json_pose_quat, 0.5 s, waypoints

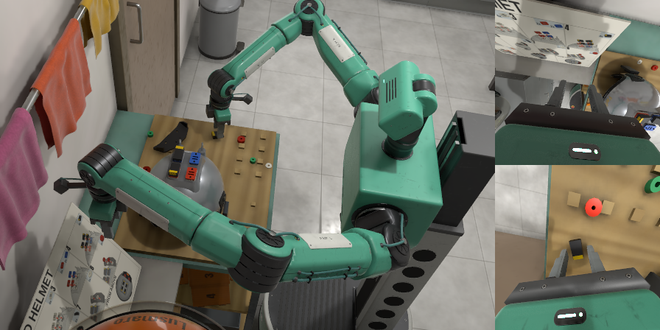R 555 -298 50, 0 1 -100, -42 91 1, 39. L 704 316 312, 0 0 -100, 4 -100 0, 45. Base. Camera 388 966 1350, 3 -66 -75, -98 -15 10
{"right": {"position": [0.555, -0.298, 0.050], "rotation": [0.001, 0.214, -0.977, -0.004], "gripper": 0.039}, "left": {"position": [0.704, 0.316, 0.312], "rotation": [0.001, 1.000, 0.021, -0.002], "gripper": 0.045}, "base": [0.000, 0.000, 0.000]}

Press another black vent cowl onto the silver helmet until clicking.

{"right": {"position": [0.555, -0.298, 0.033]}, "left": {"position": [0.705, 0.316, 0.312]}}
